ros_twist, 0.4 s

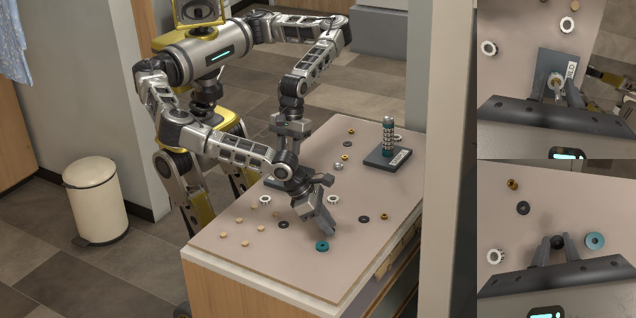R 658 -183 28, 43 27 -86, 54 -84 0, 27. L 419 -68 86, 4 -25 -97, -99 -14 0, 35. Base. Camera 1522 -1225 1080, -64 56 -52, 71 70 -10

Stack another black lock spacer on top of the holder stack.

right_twist: {linear: {x: -0.007, y: -0.004, z: 0.020}, angular: {x: 0.00, y: 0.00, z: 0.00}}
right_gripper: {position: 0.000}
left_twist: {linear: {x: -0.003, y: 0.015, z: 0.015}, angular: {x: 0.00, y: 0.00, z: 0.00}}
left_gripper: {position: 0.043}
cmd_vel: {linear: {x: 0.000, y: 0.000}, angular: {z: 0.000}}
